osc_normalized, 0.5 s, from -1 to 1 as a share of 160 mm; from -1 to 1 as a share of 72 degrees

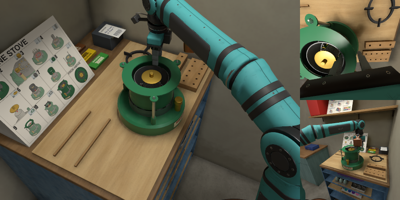R 488 -483 212, 0 1 -100, -7 -100 -1, 44. Camera 366 248 827, 13 -64 -75, -98 -20 0

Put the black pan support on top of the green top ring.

[-0.005, 0.007, 0.053, 0.000, 0.000, 0.000, 0.19]
